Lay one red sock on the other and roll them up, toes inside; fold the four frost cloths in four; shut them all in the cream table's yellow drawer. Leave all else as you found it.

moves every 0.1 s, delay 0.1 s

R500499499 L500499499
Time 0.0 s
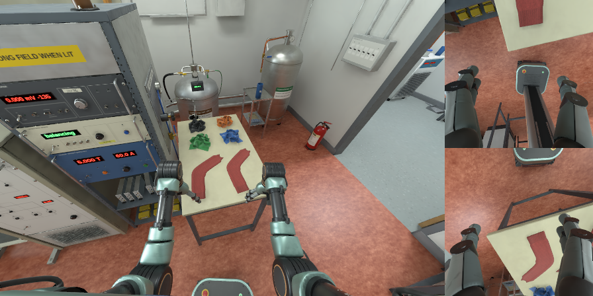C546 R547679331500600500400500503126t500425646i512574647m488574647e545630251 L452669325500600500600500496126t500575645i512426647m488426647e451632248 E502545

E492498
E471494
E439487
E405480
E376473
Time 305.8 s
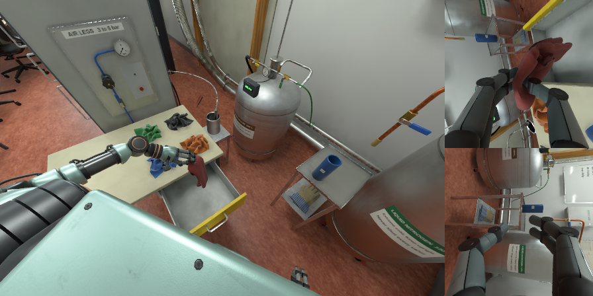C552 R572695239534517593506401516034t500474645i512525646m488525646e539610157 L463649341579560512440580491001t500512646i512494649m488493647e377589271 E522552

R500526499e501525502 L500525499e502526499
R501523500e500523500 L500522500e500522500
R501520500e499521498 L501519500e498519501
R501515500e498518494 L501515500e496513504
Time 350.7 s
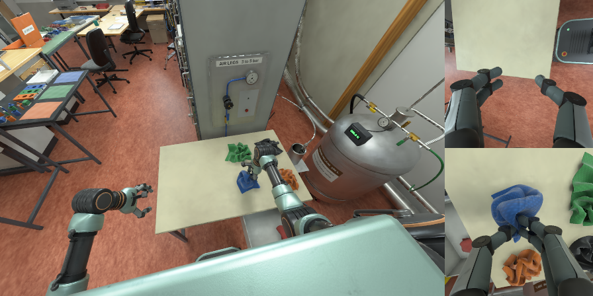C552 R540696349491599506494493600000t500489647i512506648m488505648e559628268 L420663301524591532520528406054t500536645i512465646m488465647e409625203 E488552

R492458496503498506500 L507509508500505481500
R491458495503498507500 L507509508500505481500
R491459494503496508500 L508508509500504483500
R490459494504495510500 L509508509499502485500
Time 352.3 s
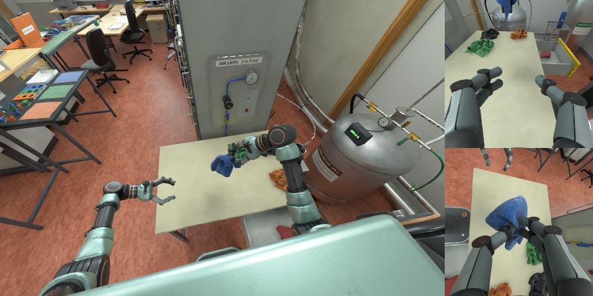C553 R507632336436574519481461590000t500490647i512506648m488506648e564630260 L438678318591537520521503402055t500536645i512464646m488465647e413625238 E488552

R490490495 L505502503
hold
hold
R501499499
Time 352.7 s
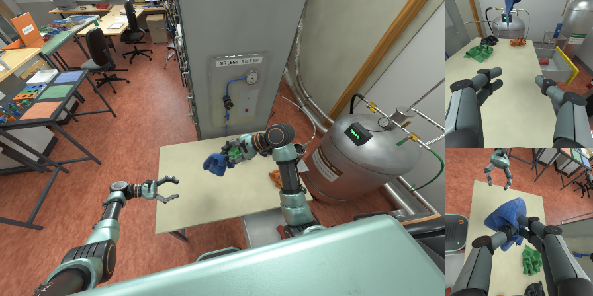C553 R502627334431570519482458589000t500490647i512506648m488506648e559630259 L440679320593531519520500402055t500536645i512464646m488465647e414623244 E488552

R501499499500500501500
hold
hold
L501498498
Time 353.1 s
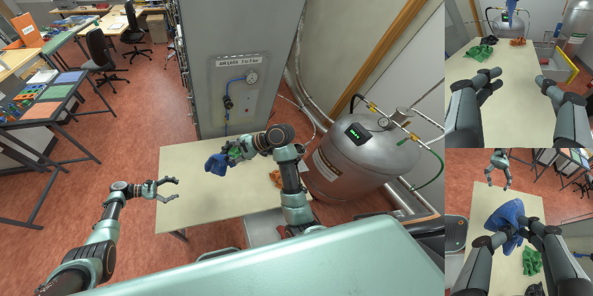C553 R502627334430569519482458589000t500490647i512506648m488506648e560630259 L440679320593531519520500402055t500536645i512464646m488465647e414623244 E488552

hold
hold
hold
hold
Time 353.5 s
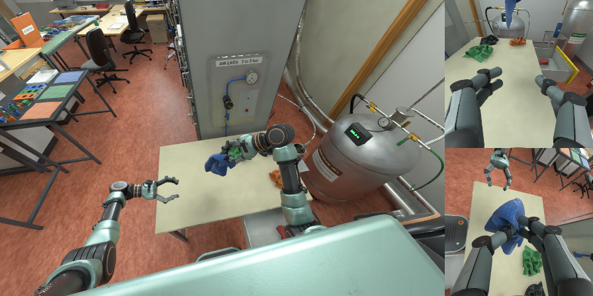C553 R502627334430569519482458589000t500490647i512506648m488506648e560630259 L440679320593531519520500402055t500536645i512464646m488465647e414623243 E488552

hold
hold
hold
hold
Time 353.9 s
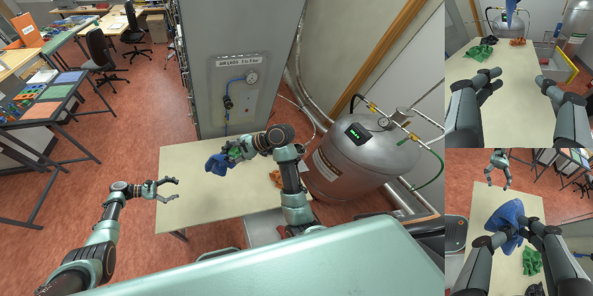C553 R502627334430569519482458589000t500490647i512506648m488506648e560630259 L440679320593531519520500402055t500536645i512464646m488465647e414623244 E488552

hold
hold
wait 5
L508496503501500498500
L516493508501500495500
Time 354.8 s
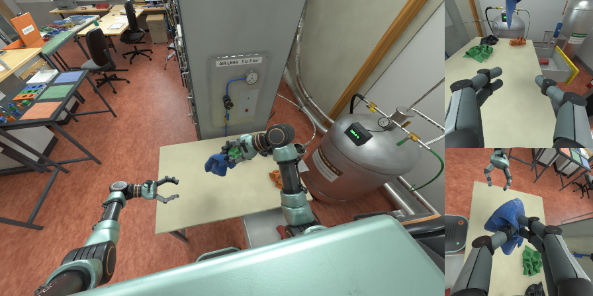C553 R502627334430569519482458589000t500490647i512506648m488506648e560630259 L440679320593531519520500402055t500536645i512464646m488465647e414623244 E488552

L525490513501500493500
L530488516502500491500
L532487517502500491500
L532487517502500491500
